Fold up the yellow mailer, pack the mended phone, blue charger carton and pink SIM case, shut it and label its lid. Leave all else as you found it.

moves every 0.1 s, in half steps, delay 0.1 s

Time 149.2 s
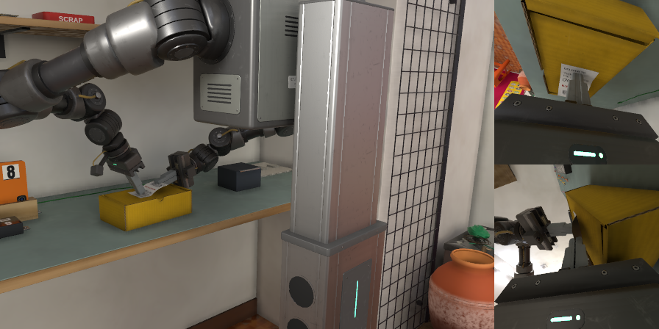C512 R432580556445521419514598515000e530536611 L423584546533588535428500569000e377515466

R518492529
R527488541
R536484550 L500506500
R547476559 L502496504
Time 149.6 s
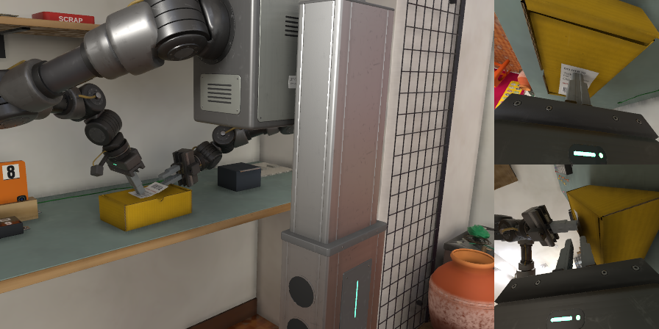C512 R436579561445521419514598515014e534534613 L423584546533588535428500569000e377515466

R556466564 L507486508
R559462559 L522484522
R557464553 L533494530
R548468546498498499500 L527510525
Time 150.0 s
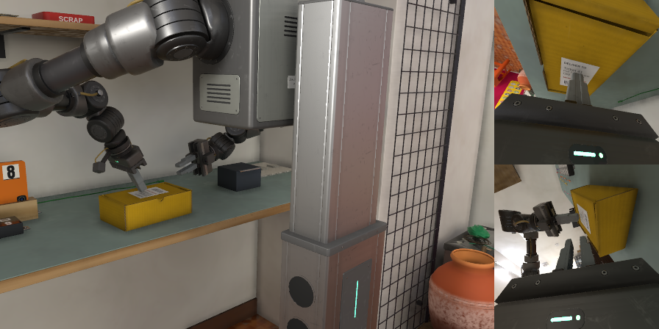C512 R447572574444521419514598515014e545528620 L425582548533588534428500569000e377514469

R535476536 L511522513
R524484523 L501518503
R517488514 L500506500
R508494507 L503496502
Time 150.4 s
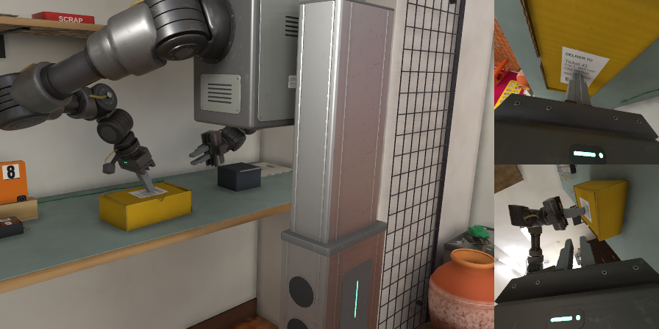C512 R455567582445520419515598515014e553523624 L429584552533588535428500569000e379517473

L508486507
R499500502 L520484521
L532494529
L526510524
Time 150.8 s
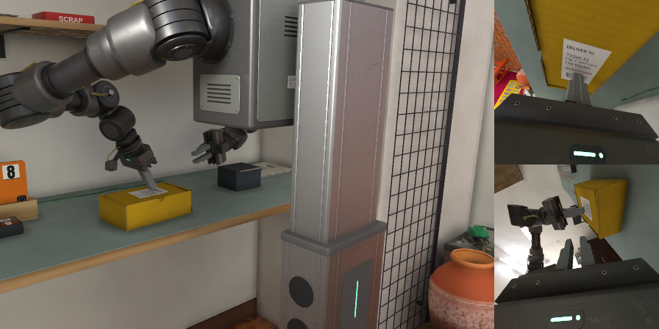C512 R456566583445520419514598515014e554522624 L431582554533588534428500569000e380516477

L513522514
L504518505
L498506499
L498492496
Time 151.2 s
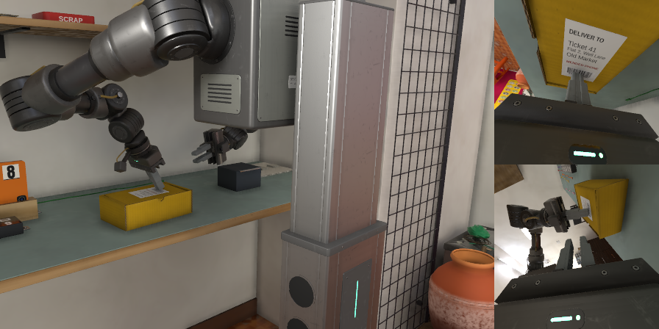C512 R456566583445520419514598515014e554522624 L434584558533588535428500569000e382518481

L496478495e491478504
L498478499
hold
hold
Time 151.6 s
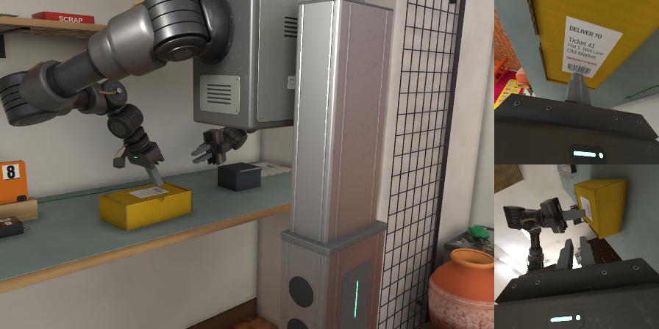C512 R456566583445520419514598515014e554523624 L434581557533588534428500569000e381515481

hold
R508494509500500500540 L490478490500500500540
R518488517500500500540 L479456476500500500540
R518486517500500500540 L465452460500500500540
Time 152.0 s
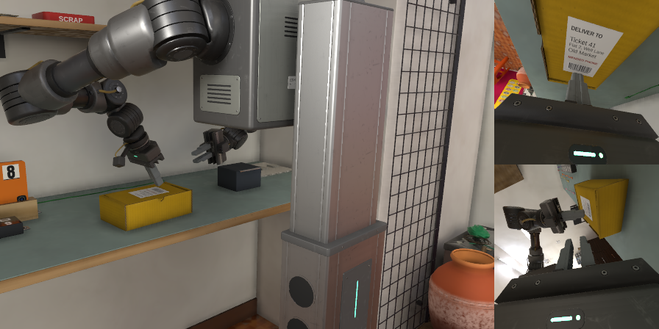C512 R457566583445520419515598515018e555522625 L433579556533588534428500569000e380514480

R515490511500500500537 L452458443500500500540
L441466430500502500540
R500500500 L437472425498502499529
L437478425498500499500
